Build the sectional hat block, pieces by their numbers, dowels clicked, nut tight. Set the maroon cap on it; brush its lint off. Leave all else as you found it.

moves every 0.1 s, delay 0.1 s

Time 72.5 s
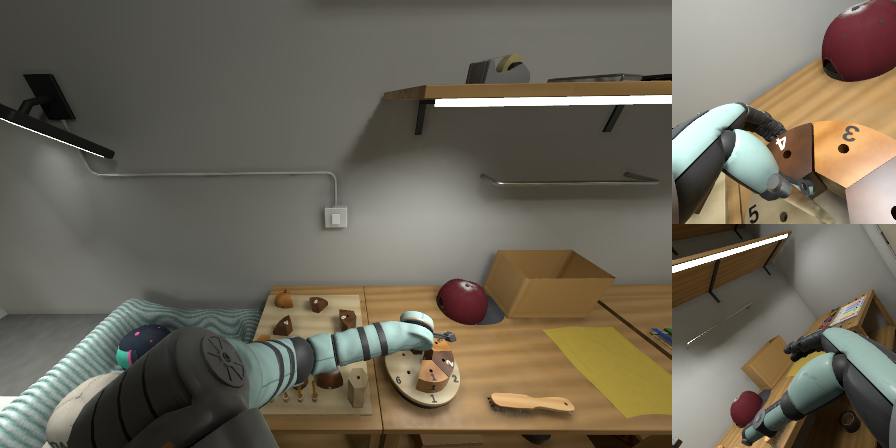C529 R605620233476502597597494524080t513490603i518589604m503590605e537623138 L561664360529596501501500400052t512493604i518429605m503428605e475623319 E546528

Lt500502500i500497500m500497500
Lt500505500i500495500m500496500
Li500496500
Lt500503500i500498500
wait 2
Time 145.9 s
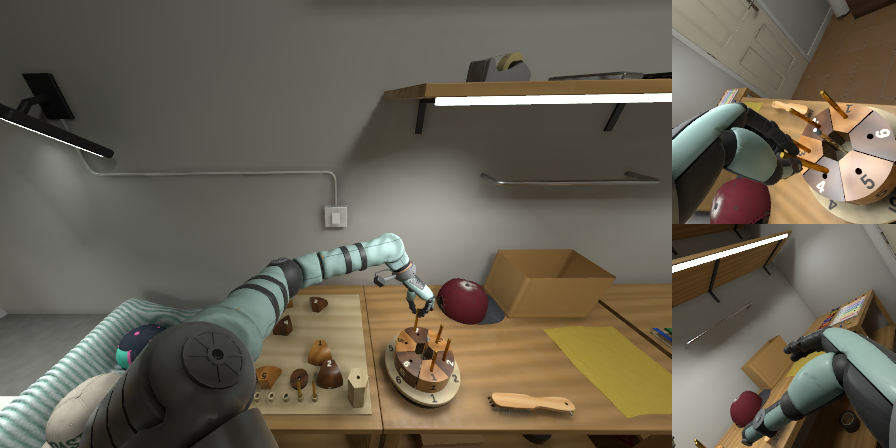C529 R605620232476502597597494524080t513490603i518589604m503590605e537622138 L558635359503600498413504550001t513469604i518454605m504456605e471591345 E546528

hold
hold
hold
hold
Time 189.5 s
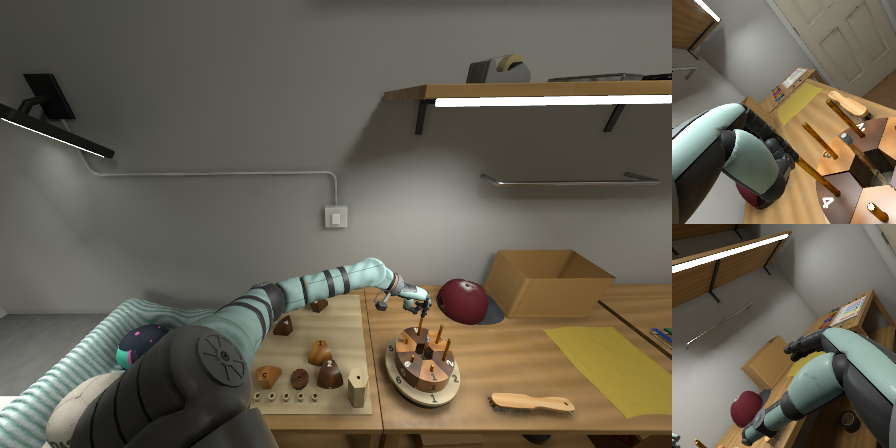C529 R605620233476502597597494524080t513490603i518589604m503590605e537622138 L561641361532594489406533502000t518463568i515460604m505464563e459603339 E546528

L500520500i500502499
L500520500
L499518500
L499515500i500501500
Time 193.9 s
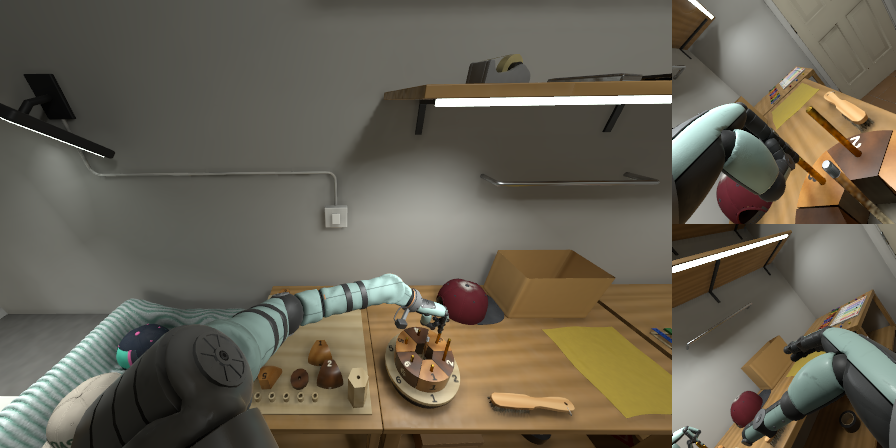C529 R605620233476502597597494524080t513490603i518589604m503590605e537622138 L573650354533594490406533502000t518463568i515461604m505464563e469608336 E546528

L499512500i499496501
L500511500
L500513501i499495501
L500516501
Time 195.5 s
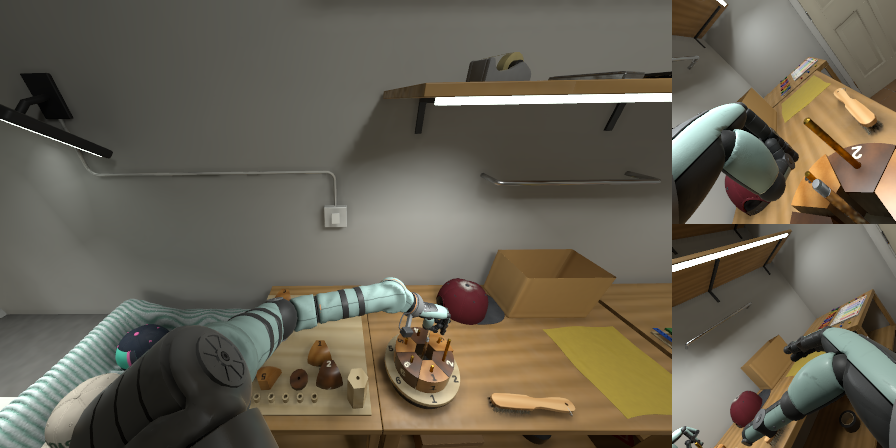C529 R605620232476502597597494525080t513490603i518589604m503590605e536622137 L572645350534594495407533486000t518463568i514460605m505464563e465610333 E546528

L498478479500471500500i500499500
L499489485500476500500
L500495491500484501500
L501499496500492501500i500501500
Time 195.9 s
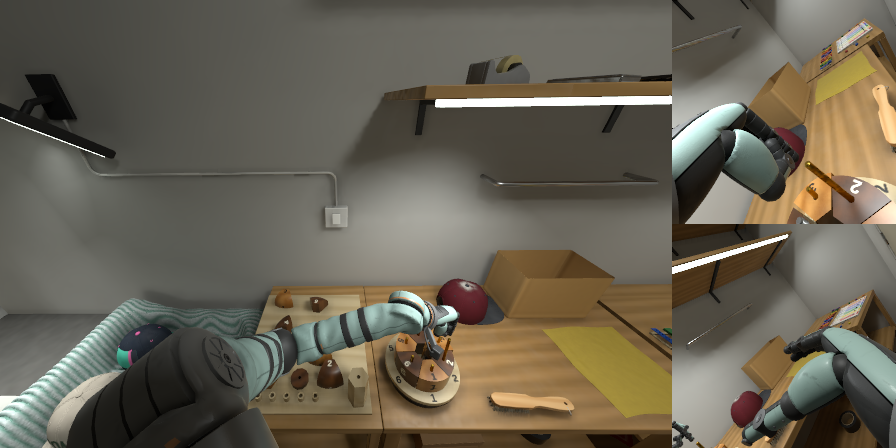C529 R605620233476502597597494524080t513490603i518589604m503590605e537623139 L572637344533594508419533452000t518463568i515460604m505464563e467622323 E546528

L500500499500497500500
L499500500i500501500
Li500499500
Li500499500
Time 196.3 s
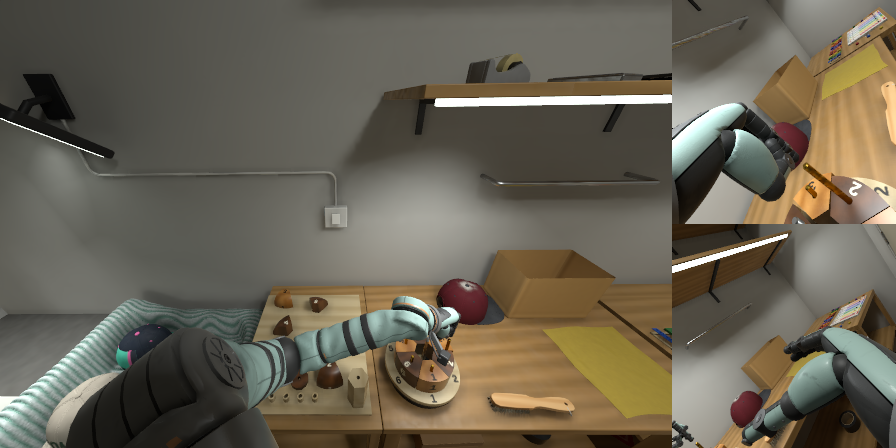C529 R605620233476502597597494525080t513490603i518589604m503590605e537622138 L572637343533594510421533448000t518463568i515461604m505464563e469624319 E546528

hold
L500502500
L500506500i500499500
L500508500
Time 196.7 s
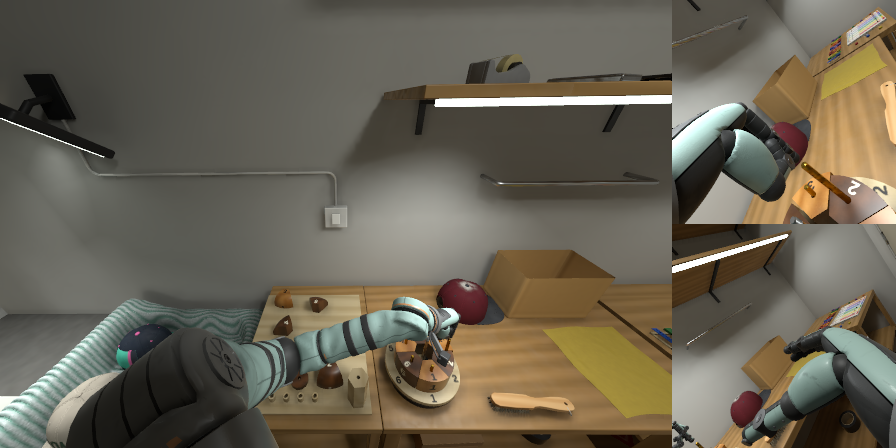C529 R605620233476502597597494524080t513490603i518589604m503590605e537623138 L572638343533594510421533448000t518463568i515462604m505464563e469624319 E546528

L499508500501500500500i500499500
L499508498i500499500
L499508496
L499510496
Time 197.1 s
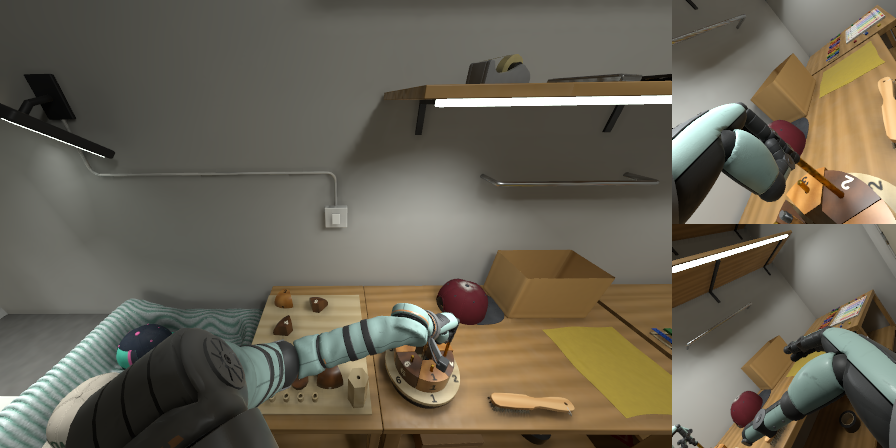C529 R605620233476502597597494524080t513490603i518589604m503590605e537623139 L573641342533594510421533449000t518463568i515462604m505464563e468625318 E546528

L499513498
L499516500
L499518500i499498501
L500518500
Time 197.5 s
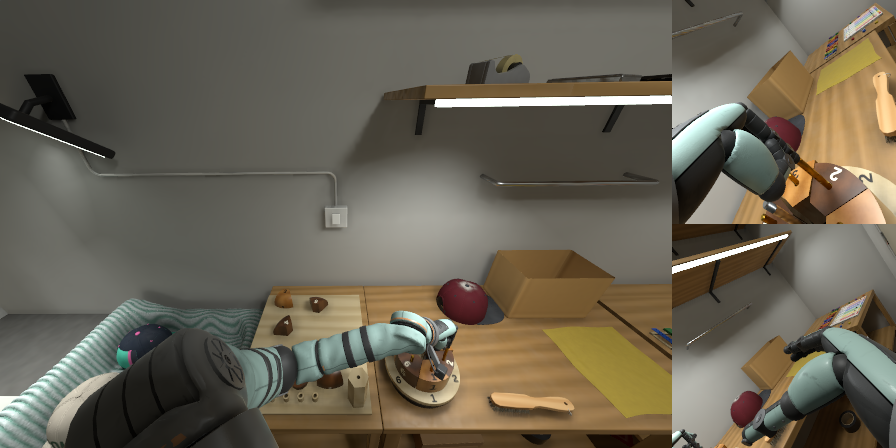C529 R605620233476502597597494524080t513490603i518589604m503590605e537623139 L572647342533594510421533449000t518463568i515462604m505464563e467627316 E546528

L500515500i499497501
L499513501i499496501
L499513501i499496501
L500513501i499495501
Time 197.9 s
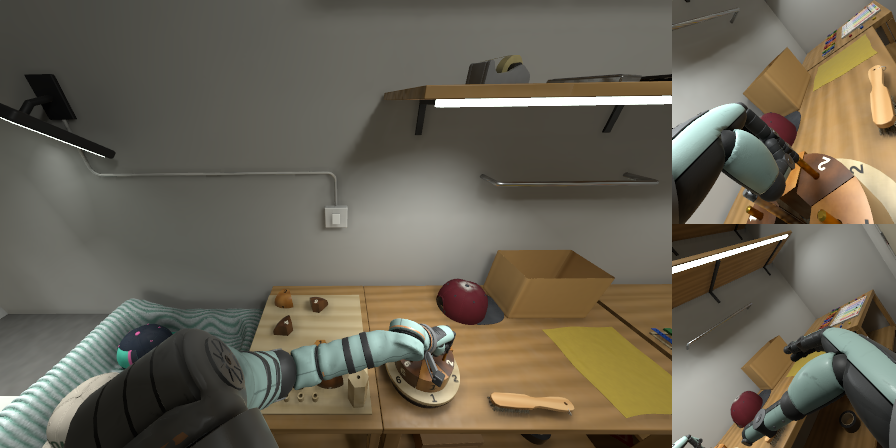C529 R605620233476502597597494524080t513490603i518589604m503590605e537623139 L572652342533594511421534449000t518463568i515461604m505464563e467628315 E546528

L500514502
L500515503i499495501
L501518503
L501518503i499495502
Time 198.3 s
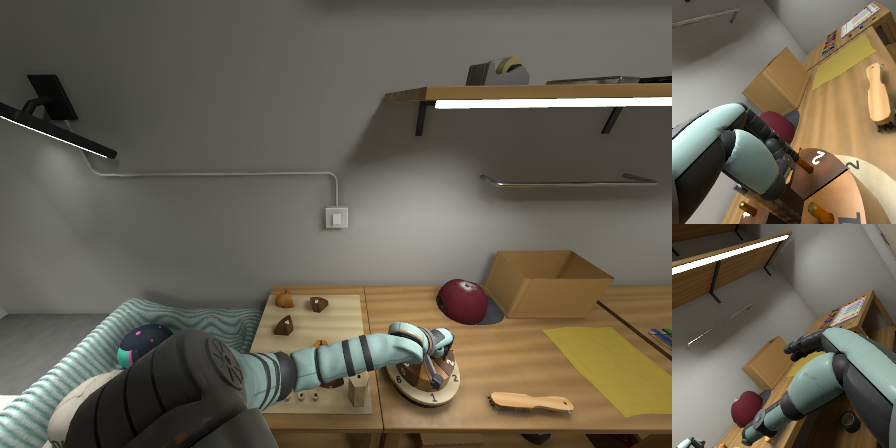C529 R605620233476502597597493524080t513490603i518589604m503590605e538623140 L573655342534593511421535449000t518463568i514460604m505464563e467628315 E546528

hold
L501516504i499495501
Li499499500
Li500502499
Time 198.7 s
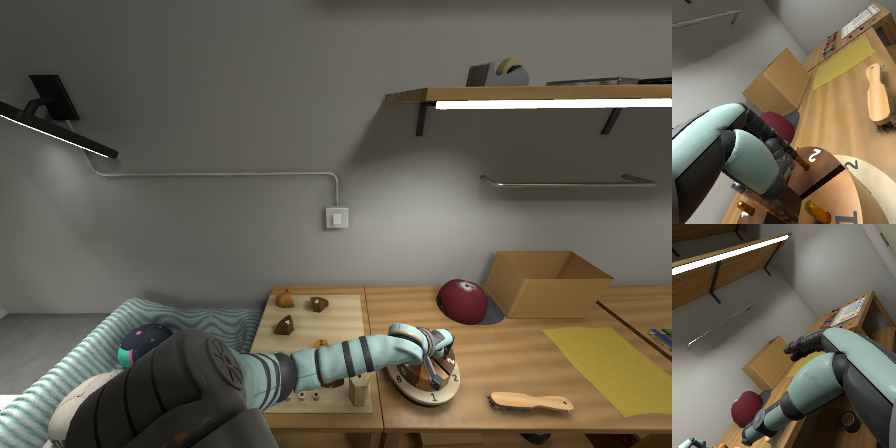C529 R606620233476502597597493524080t513490603i518589604m503590605e539623140 L573655343535593511422535449000t518463568i514455606m505464563e468628315 E546528

L501512503
L499505501
L499496500i500503499
L499486500i500505499
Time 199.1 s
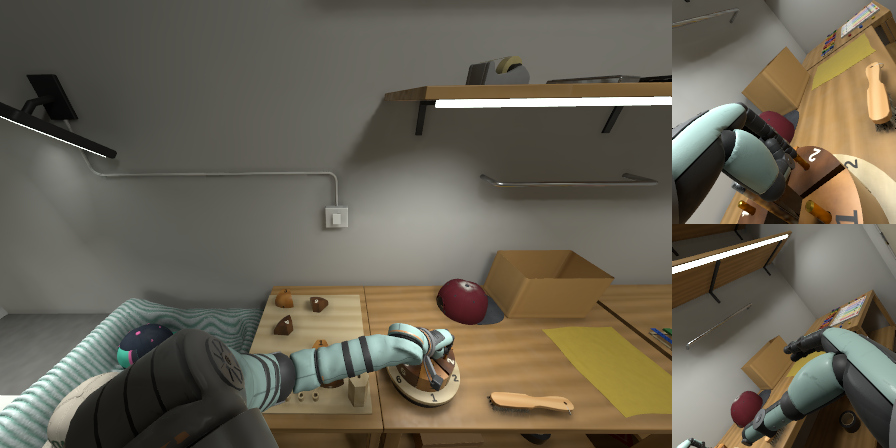C529 R605620233476502597597494524080t513490603i518589604m503590605e538623139 L572655341533594511421534449000t518463568i514455606m505464563e467628314 E546528

L499479499i500504499
L499478499i500502500e502494508
L499483499i500502500
L499492499
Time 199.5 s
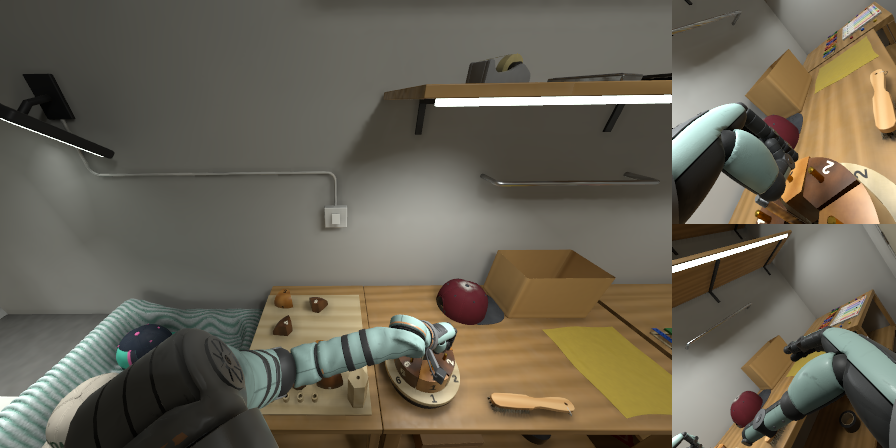C529 R605620233476502597597494525080t513490603i518589604m503590605e537623138 L572647341533594511421533449000t518463568i514459605m505464563e467627315 E546528

hold
L500499501
hold
hold
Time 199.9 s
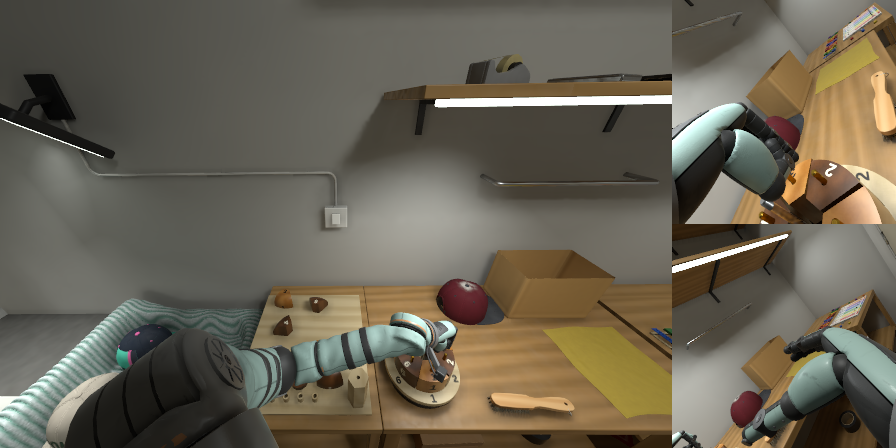C529 R605620233476502597597494524080t513490603i518589604m503590605e537623138 L572646341533594510421533448000t518463568i514460604m505464563e467627316 E546528

L499501497500494500500
L498505495500488500500
L498509492500481500500
L499510490500477500500
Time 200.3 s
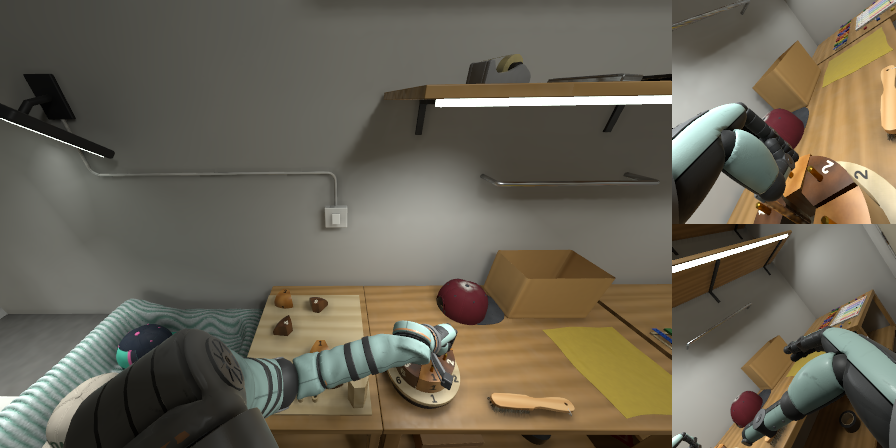C529 R605620233476502597597494524080t513490603i518589604m503590605e537623138 L571648339531594514428533439000t518463568i514460604m505464563e468630311 E546528

L498508492500480500500e515510471
L498507494500485500500e509503488
L499504498500492500500e505501496
Le502500499
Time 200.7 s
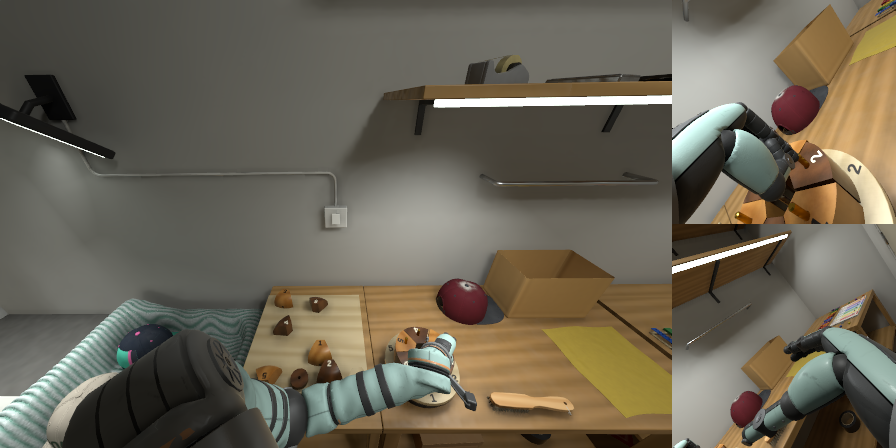C529 R605620233476502597597494524080t513490603i518589604m503590605e537623139 L571652337526594521447533422000t518463568i514460604m505464563e474634299 E546528

hold
L499498500
L499500500
L499508500501500500500e497498507
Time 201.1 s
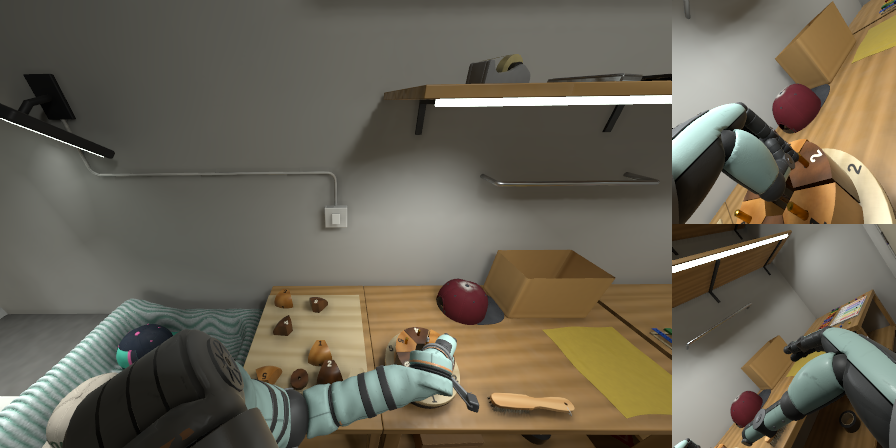C529 R605620233476502597597494524080t513490603i518589604m503590605e537623138 L571652337526594522448533421000t518463568i514460604m505464563e475634298 E546528

L499515500e495497512
L499515500e497498508
L499512501500500501500e499499503
L499509500
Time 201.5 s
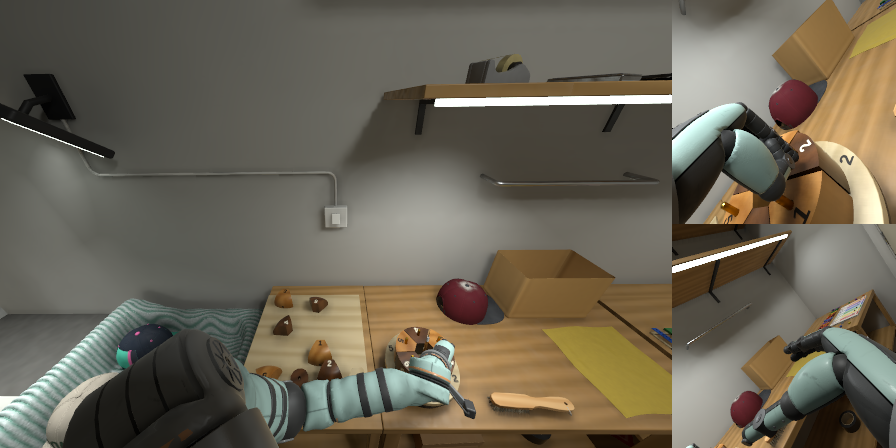C529 R605620233476502597597494524080t513490603i518589604m503590605e537623138 L571658337526594523448533422000t518463568i514460604m505464563e473634301 E546528

L499507500
L499506500i500499500
L499507501
hold
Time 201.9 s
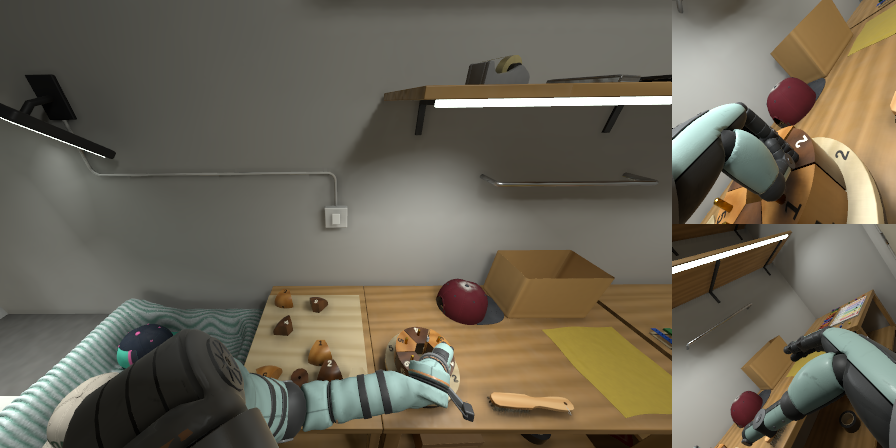C529 R605620233476502597597494524080t513490603i518589604m503590605e537623139 L571660337526594523448534422000t518463568i514460604m505464563e473634302 E546528

L500507502i499497501
Li500501500
L500507502i499497501
L500505502i500498501
L500490502499501501500i500499500
L499474504499504503500
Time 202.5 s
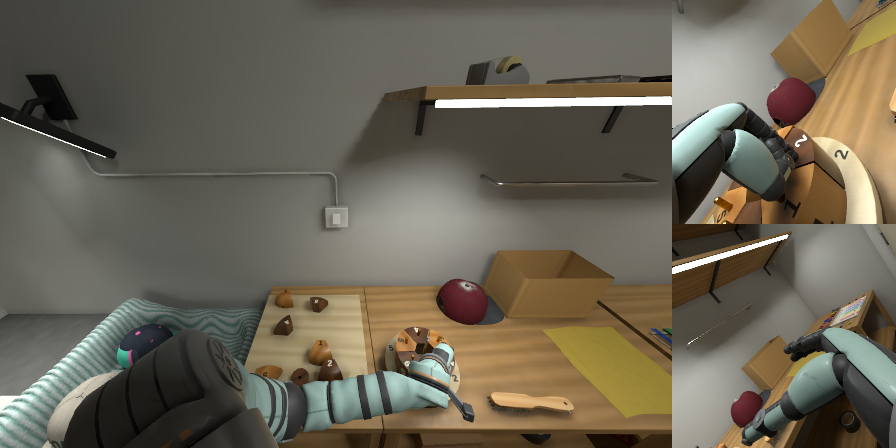C529 R605620233476502597597494524080t513490603i518589604m503590605e537623139 L571660337526594523447533422000t518463568i514458605m505464563e473634302 E546528

L499470512494515508500i500502499e499487530
L498476521490526511500i500501500e496474551
L496483525490532507500
L495488527492535501500
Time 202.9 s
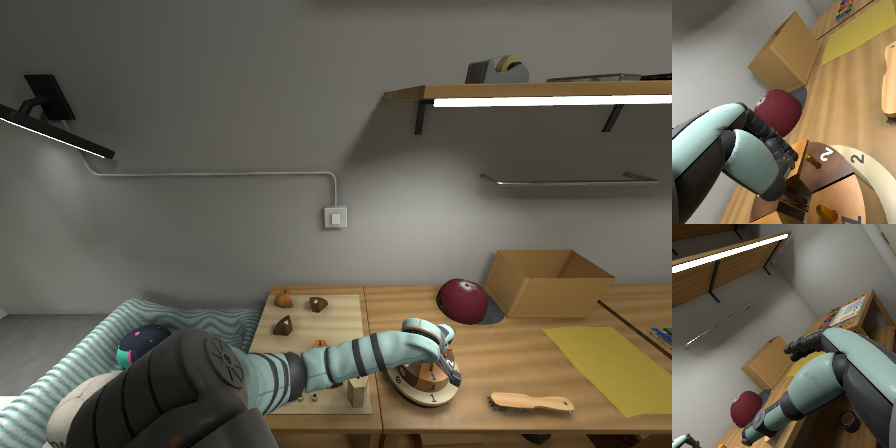C529 R605620233476502597597494525080t513490603i518589604m503590605e537623139 L570650342519598508424519438000t518463568i514459605m505464563e472628314 E546528

L494492526497535493500
L494496523502531487500e479475526
L495505517504521488500e488489511
L497513510504512492500
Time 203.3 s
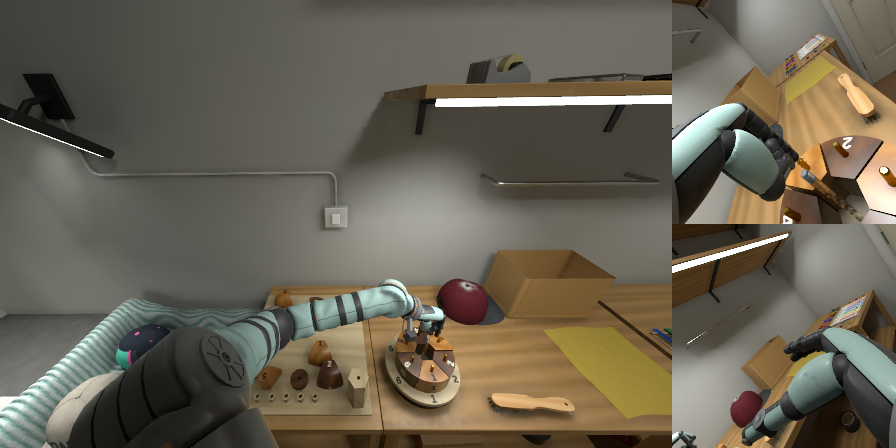C529 R605620233476502597597494525080t513490603i518589604m503590605e537623138 L568648352529596495406527480000t518463568i514460605m505464563e464614331 E546528

L499511504
L500503501501501499500
hold
hold
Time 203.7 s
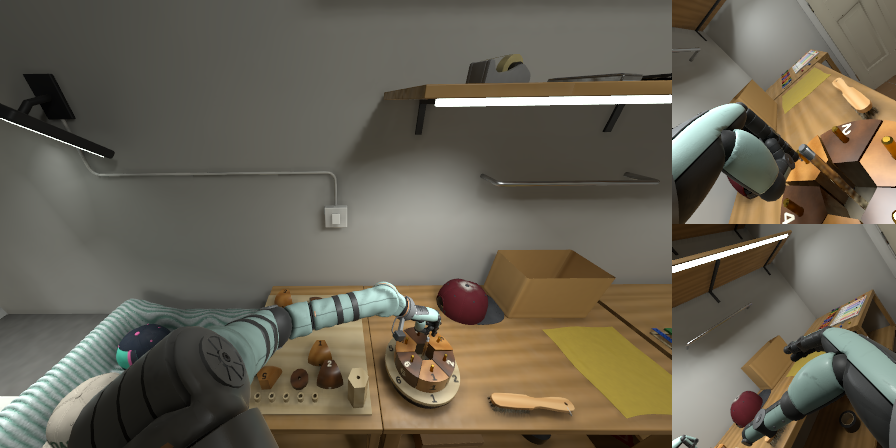C529 R605620233476502597597494525080t513490603i518589604m503590605e537622138 L568652354533594495406532487000t518463568i514460605m505464563e463614331 E546528

L499507500
L499516500499501499500
L499516499
L499511499
